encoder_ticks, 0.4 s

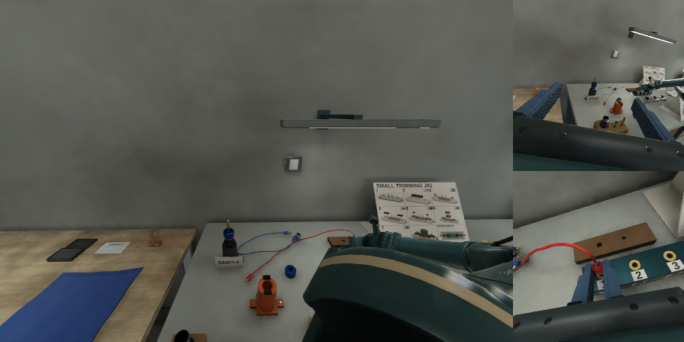R joints 91 129 -125 89 -145 12 63, 140 -783 81, 47 -61 -64, -80 -60 -1, 15. L joints 25 25 7 131 -83 76 -21, 383 111 400, 28 -96 -7, -96 -28 -3, 110. Torso joints 470. Base. Head -51 18. Camera 88 -72 592, 60 -74 -32, -78 -63 0
3086,3521,630,3058,401,2180,2759,15,2338,2336,2125,3544,1099,2912,1806,110,470,0,0,2048,1469,2257

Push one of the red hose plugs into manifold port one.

3120,3520,603,3041,389,2177,2755,0,2339,2335,2123,3544,1097,2912,1807,110,470,0,0,2048,1469,2257
